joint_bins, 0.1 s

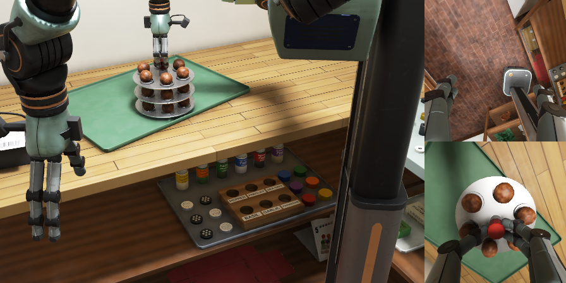R joints 2 48 98 49 -97 -89, 426 -466 1017, 0 0 -100, -8 100 0, 21, tips 0 -20 145, 12 19 146, -12 19 146. L joints -33 138 119 116 -38 122, 419 366 1153, 0 0 -100, 0 -100 0, 126, tips 0 75 145, 12 -74 147, -12 -74 147. Torso joints 894. Base. Camera 143 951 1620, 8 -85 -52, -100 -9 -1

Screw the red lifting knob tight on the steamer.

127 128 129 128 128 174 13 128 128 128 128 128 128 128 128 128 128 128 128 128 128 128 255 128 128 128 128 128 128 128 128 128 128 128 128 128
